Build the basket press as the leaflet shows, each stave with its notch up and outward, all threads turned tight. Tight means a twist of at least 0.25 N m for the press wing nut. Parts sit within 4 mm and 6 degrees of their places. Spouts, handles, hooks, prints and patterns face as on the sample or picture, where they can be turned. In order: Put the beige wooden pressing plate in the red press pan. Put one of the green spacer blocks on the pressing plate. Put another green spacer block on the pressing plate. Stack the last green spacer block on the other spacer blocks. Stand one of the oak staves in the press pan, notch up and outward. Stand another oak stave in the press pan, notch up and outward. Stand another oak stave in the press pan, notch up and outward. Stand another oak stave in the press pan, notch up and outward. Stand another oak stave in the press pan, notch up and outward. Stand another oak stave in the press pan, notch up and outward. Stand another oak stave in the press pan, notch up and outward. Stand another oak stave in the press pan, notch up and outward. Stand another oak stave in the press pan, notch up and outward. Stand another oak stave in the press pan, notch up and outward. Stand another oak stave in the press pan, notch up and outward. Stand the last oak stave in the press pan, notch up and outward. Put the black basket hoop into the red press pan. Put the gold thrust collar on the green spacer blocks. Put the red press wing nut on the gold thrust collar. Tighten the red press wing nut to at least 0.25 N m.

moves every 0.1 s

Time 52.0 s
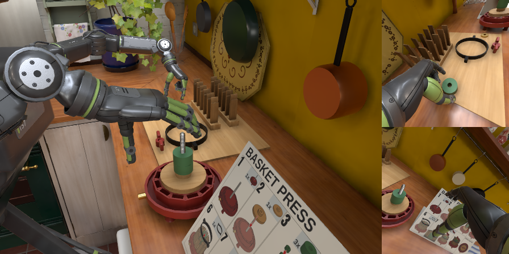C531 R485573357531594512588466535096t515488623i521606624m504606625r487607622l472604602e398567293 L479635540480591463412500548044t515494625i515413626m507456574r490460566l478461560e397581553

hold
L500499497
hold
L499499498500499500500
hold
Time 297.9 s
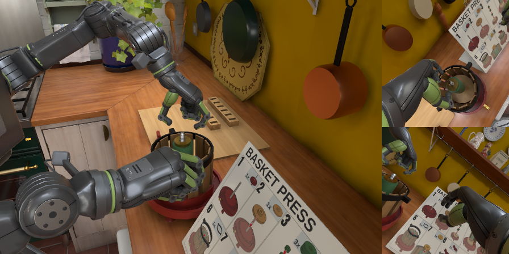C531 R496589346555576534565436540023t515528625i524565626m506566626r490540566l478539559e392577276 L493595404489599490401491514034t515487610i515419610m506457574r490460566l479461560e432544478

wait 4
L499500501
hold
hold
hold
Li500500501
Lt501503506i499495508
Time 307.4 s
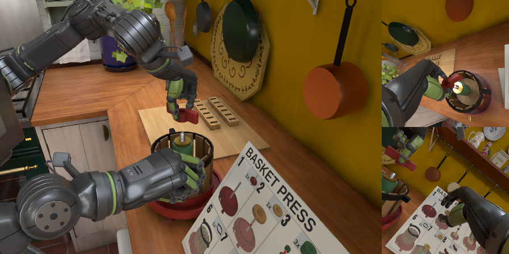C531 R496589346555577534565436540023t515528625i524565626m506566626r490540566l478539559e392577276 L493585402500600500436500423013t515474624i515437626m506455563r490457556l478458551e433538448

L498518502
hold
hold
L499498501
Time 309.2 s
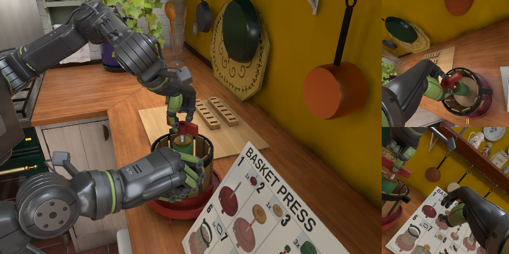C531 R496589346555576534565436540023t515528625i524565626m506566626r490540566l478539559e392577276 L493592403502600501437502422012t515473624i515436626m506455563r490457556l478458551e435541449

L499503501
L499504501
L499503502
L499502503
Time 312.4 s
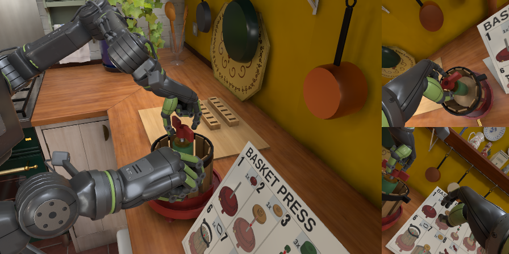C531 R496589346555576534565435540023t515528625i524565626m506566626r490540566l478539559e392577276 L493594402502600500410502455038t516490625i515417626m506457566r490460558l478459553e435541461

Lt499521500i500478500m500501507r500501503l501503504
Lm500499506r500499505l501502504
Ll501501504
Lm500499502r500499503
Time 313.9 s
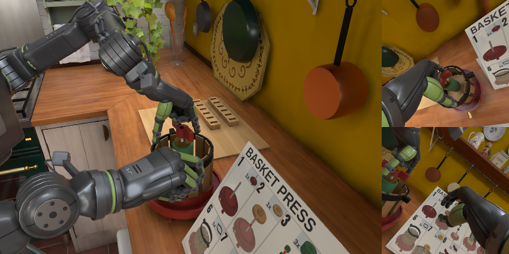C531 R496589346555576534565436540023t515528625i524565626m506566626r490540566l478539559e392577276 L490593394500600500411500455063t515506625i515400626m506456574r490460566l479461559e435541453

L466498483500499500500
L459498497i500502500
L460498516
L473499533499499500500i500502500
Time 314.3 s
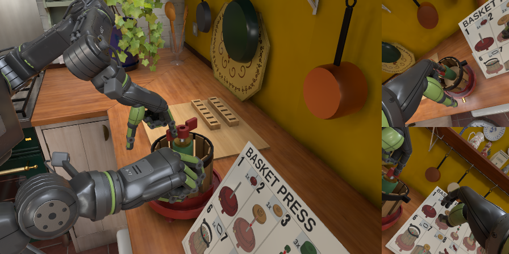C531 R496589346555576534565435540023t515528625i524565626m506566626r490540566l478539559e392577276 L474593390500600500411500455063t515506625i515400625m506456574r490460566l479461559e433537454

L491500542e496497537
L511501541500498501500i499501500
L529500531
L539500512501499500500i499499500
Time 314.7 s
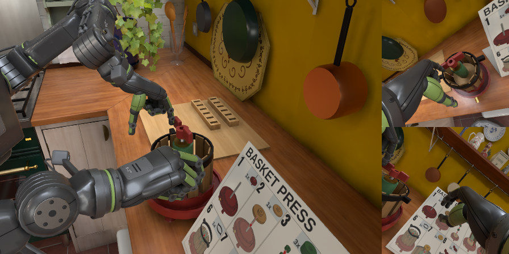C531 R496589346555576534565435540023t515528625i524565626m506566626r490540566l478539559e392577276 L477593405500600499412499453061t515506625i515404626m506456574r490460566l479461559e431538467

L540500492501499500500
L530500474500499500500i500497500
L514500461500499499500i500497499e505504456
L494500459500499499500e500500459
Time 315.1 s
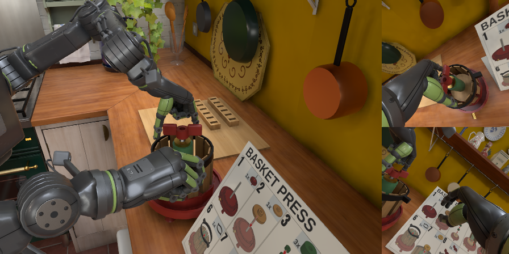C531 R496589346555577534565436540023t515528625i524565626m506566626r490540566l478539559e392577276 L490593397499600500413499451063t515506625i514399625m506456574r490460566l479461559e435541455

L475500465i501500500e497497470
L462499482499499499500
L457499502499499500500i501498499
L464499523500499500500i501498499
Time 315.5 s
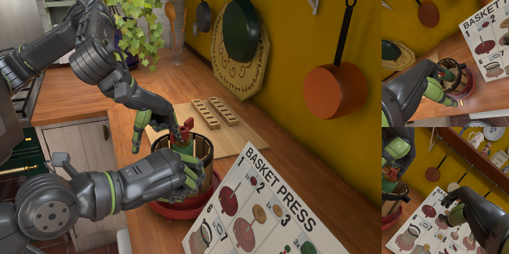C531 R496589346555576534565435540023t515528625i524565626m506566626r490540566l478539559e392577276 L479593386501600500413500450062t515506625i515401626m506456574r490460566l479461559e433538450

L478500538500499500500i501498498
L498500542i500496498e497498536
L517500538500498501500i499494497
L532500524i498492496
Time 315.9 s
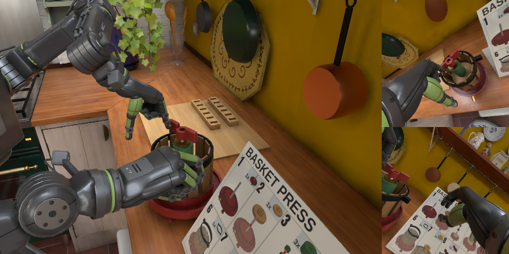C531 R496589346555576534565435540023t515528625i524565626m506566626r490540566l478539559e392577276 L474594403501600499414500449061t515506625i516404627m506456574r490460566l479461559e432537464

L541500507i498490495
L538500487500499500500i499488494
L526500469i500490495
L508500460500499499500e503503455
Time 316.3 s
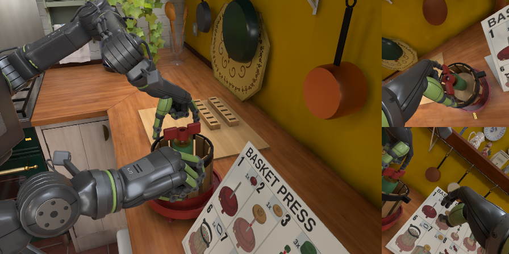C531 R496589346555577534565436540023t515528625i524565626m506566626r490540566l478539559e392577276 L490594399499600499415499448066t515506625i514393621m506456574r490460566l479461559e435542457

L487499460500499499500i501498500
L470498471500499499500i501503502
L459499488i501506503
L459499509500499500500i500508504
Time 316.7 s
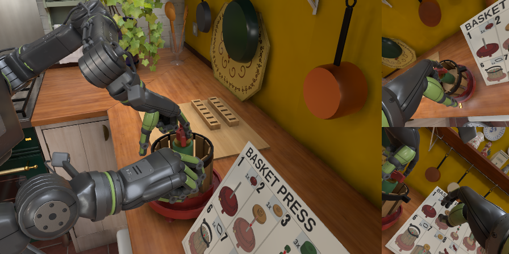C531 R496589346555576534565435540023t515528625i524565626m506566626r490540566l478539559e392577276 L481594386500600500416500446067t515506625i515391621m506456574r490460566l479461559e434540447

L467500528i500509504e496491527
L484500539500498500500i499509503e496493535
L503500543i498508502e498500536
L522500535e501506526
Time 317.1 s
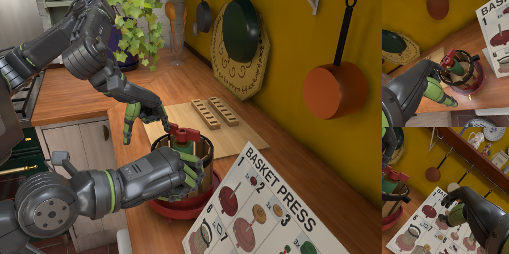C531 R496589346555576534565435540023t515528625i524565626m506566626r490540566l478539559e392577276 L472595397501600500416501445062t515506625i516401626m506456574r490460566l479461559e432537460

L536500520500499501500e505510509
L541500500i499498499e507510488
L536501480500498500500i500497499
L521501466i501496499
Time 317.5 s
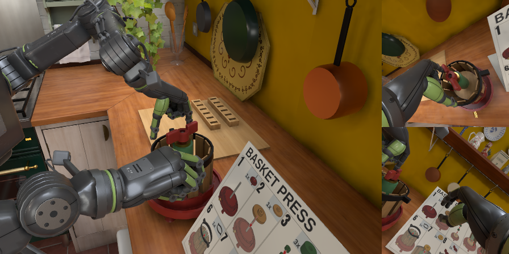C531 R496589346555577534565436540023t515528625i524565626m506566626r490540566l478539559e392577276 L488595402500600500418499443061t515506625i514404626m506456574r490460566l479461559e435541457

L502499458i501496499
L482499463500499499500
L465500475i501499500e495494481
L458499494i502501501
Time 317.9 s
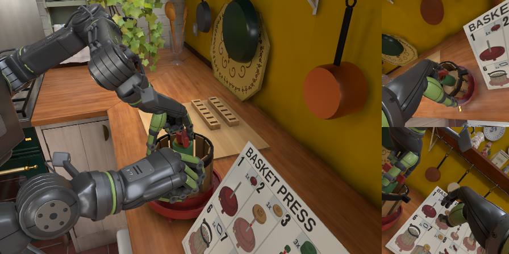C531 R496589346555576534565436540023t515528625i524565626m506566626r490540566l478539559e392577276 L484595386500600500419500442064t515506625i515398624m506456574r490460566l479461559e435541444

L460499515499499500500i501503501
L472499532i500504501
L490499543
L510500541501499501500i499502501e499500533
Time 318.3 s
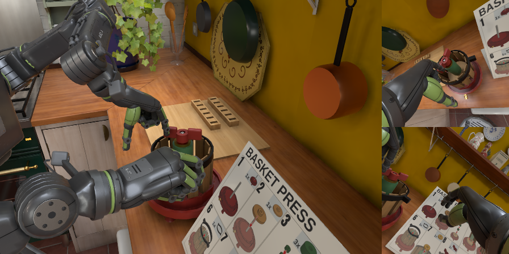C531 R496589346555576534565435540023t515528625i524565626m506566626r490540566l478539559e392577276 L472595396501600499419500441062t515506625i516402626m506456574r490460566l479461559e433538457

L527501532i498500500e501504520
L537500514500499500500e504508502
L540500494i499498499e507511483
L532500482i500495498e507510472
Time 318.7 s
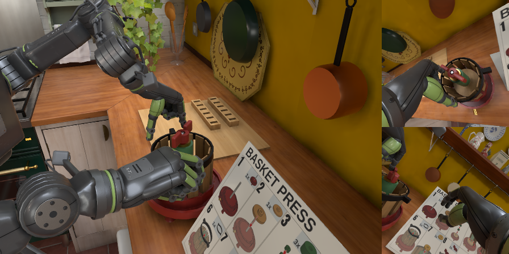C531 R496589346555576534565436540023t515528625i524565626m506566626r490540566l478539559e392577276 L484596404500600499420499440060t515506625i514406627m506456574r490460566l479461559e435541459

L518500480i501493498
L507500486i501493497
Li501493497
Li501494497
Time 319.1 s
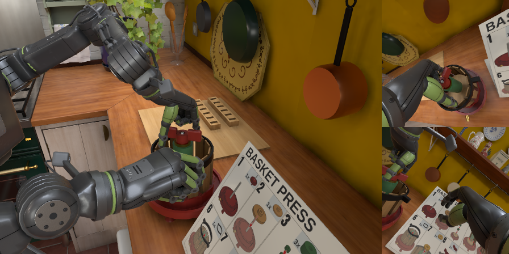C531 R496589346555576534565435540023t515528625i524565626m506566626r490540566l478539559e392577276 L492596397500600500420500440062t515506625i515402626m506456574r490460566l479461559e436543452

Li501494497
Li500495498
L499499500i500498499
L499500498i500499500
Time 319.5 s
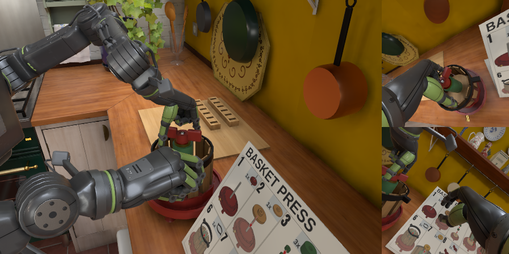C531 R496589346555576534565436540023t515528625i524565626m506566626r490540566l478539559e392577276 L492596397500600499420500440062t515506625i515402626m506456574r490460566l479461559e436543452

L498500496
L498500495
L499499495i500500499
L499499496
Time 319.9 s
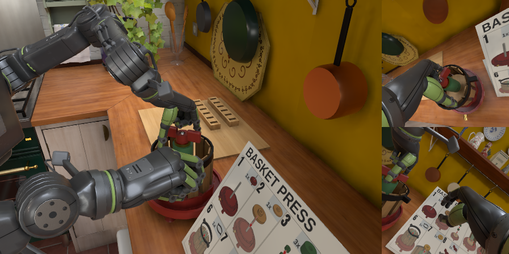C531 R496589346555576534565435540023t515528625i524565626m506566626r490540566l478539559e392577276 L492596395500600499420500440063t515506625i515400626m506456574r490460566l479461559e436543449

L499499496
L498500496i501498498
L497499496
L497499496
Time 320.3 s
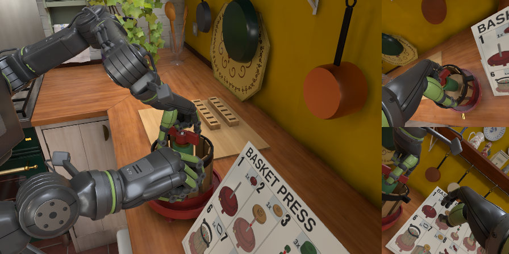C531 R496589346555576534565436540023t515528625i524565626m506566626r490540566l478539559e392577276 L491597392500600499420500440062t515506625i515402625m506456574r490460566l479461559e436544447

L498499497i500499500
L498499497
L497499497
L496499496i500502501
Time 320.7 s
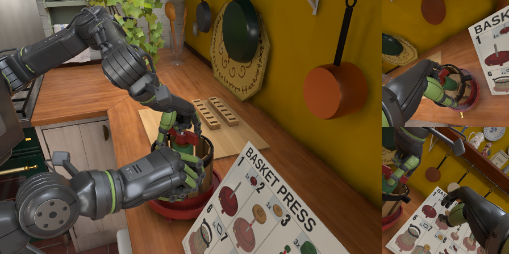C531 R496589346555576534565436540023t515528625i524565626m506566626r490540566l478539559e392577276 L491596391500600499420500440063t515506625i515399624m506456574r490460566l479461559e436544446

L496499496
L496499496
L495499496i500504502
L495499496
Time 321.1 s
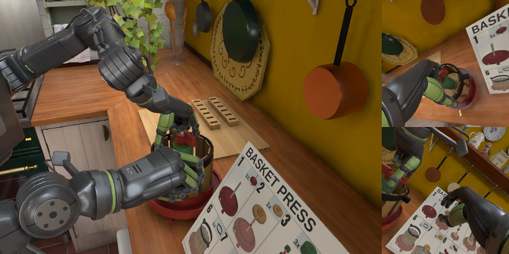C531 R496589346555576534565436540023t515528625i524565626m506566626r490540566l478539559e392577276 L490596389500600499420500440064t515506625i514397624m506456574r490460566l479461559e436544444

L494499496i501506502
L494500496
L493500496i501508503
L493500496
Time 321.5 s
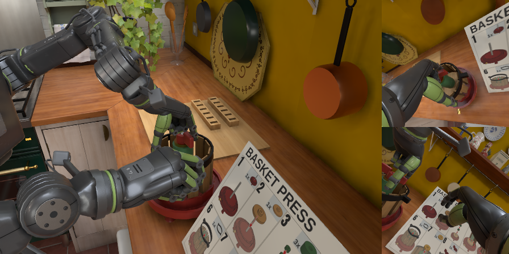C531 R496589346555576534565436540023t515528625i524565626m506566626r490540566l478539559e392577276 L489596388501600499420500440065t515506625i514396624m506456574r490460566l479461559e436544443

L492500496i501511503
L499499501500500500500i501511503
L500500501i501512503
Li501510502
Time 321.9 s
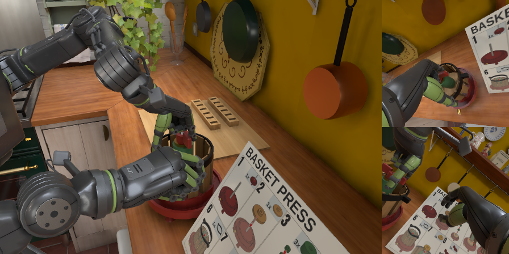C531 R496589346555576534565436540023t515528625i524565626m506566626r490540566l478539559e392577276 L489596388501600500420501440062t515506625i515401626m506456574r490460566l479461559e436544443

L496501498500501501500
L496501498i501507501
Li501507500
Rt500496500i500504500m500504500 L496502498i501506500
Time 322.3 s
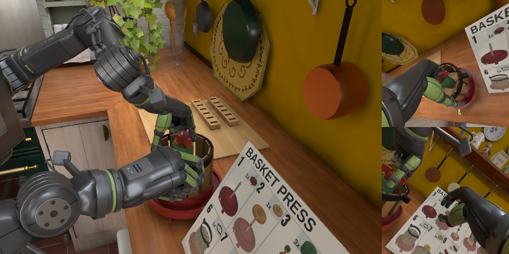C531 R496589346555576534565436540023t515528625i524566626m506566626r490540566l478539559e392577276 L489596388501600500420501440061t515506625i516403626m506456574r490460566l479461559e436544443

Rt500484500i500516500m500516500 L501503505500502501500i500504499
Rt500473500i500527500m500525500 L505503512500502502500i500503500
Rt500467499i500534499m500533500 L505495512i500501500
Rt500475498i500524498m500525499 L502484507i500497500
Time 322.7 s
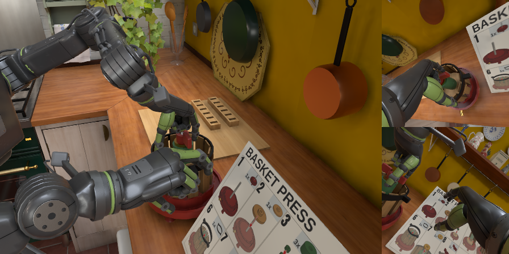C531 R496589346555576534565435540089t515496625i524600626m507598626r490540566l478539559e392577276 L490595390499600500419499441060t515506625i516405625m506456574r490460566l479461559e436544445

L498470504i500495500
L493461503i499496500
L482462504e489480504
L470469507
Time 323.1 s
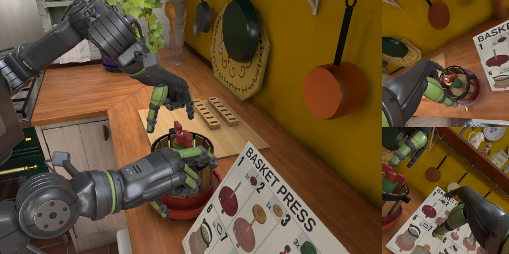C531 R496589346555576534565435540096t515488623i523602626m507606625r490540566l478539559e392577276 L485581391499600500419499441063t515506625i515401625m506456574r490460566l479461559e433538446

L462478509
L459485509
L466491508
L476494506e492488507
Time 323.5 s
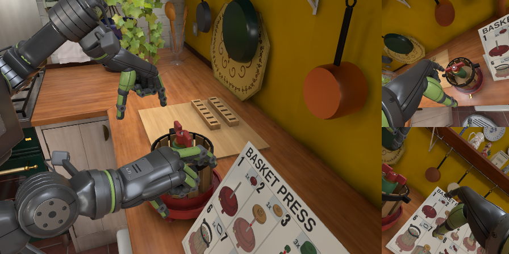C531 R496589346555576534565435540096t515488623i523602626m507606625r490540566l478539559e392577276 L470575394499600500419499441062t515506625i515401625m506456574r490460566l479461559e429532453

L487497503e493490502
hold
L498500501
hold
hold
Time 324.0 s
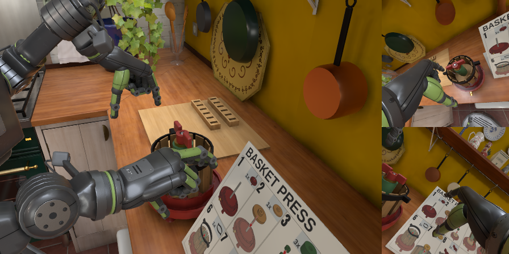C531 R496589346555576534565436540096t515488623i523602626m507606625r490540566l478539559e392577276 L468575394499600500419499441062t515506625i515401625m506456574r490460566l479461559e427529454

hold
R498498503
R499498504
hold
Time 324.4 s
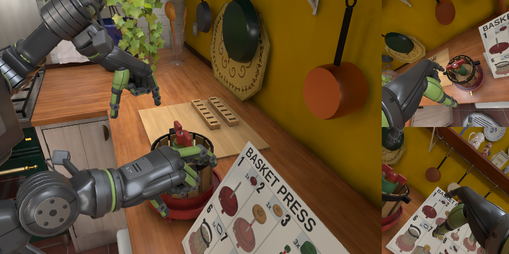C531 R496589347555576534565436540096t515488623i523602626m507606625r490540566l478539559e393577276 L468575394499600500419499441062t515506625i515401625m506456574r490460566l479461559e427529454

R499499503
hold
hold
hold
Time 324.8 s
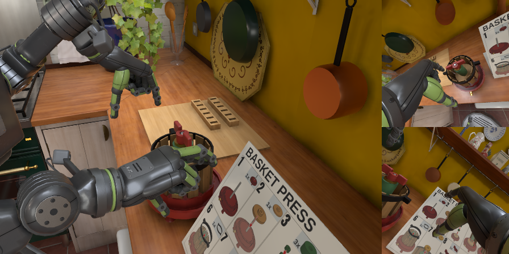C531 R496589347555576534565436540096t515488623i523602626m507606625r490540566l478539559e393577276 L468575394499600500419499441062t515506625i515401625m506456574r490460566l479461559e427529454

hold
hold
hold
hold
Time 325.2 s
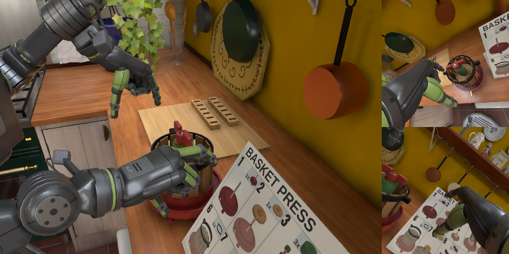C531 R496589347555576534565436540096t515488623i523602626m507606625r490540566l478539559e393577276 L468575394499600500419499441062t515506625i515401625m506456574r490460566l479461559e427529454

hold
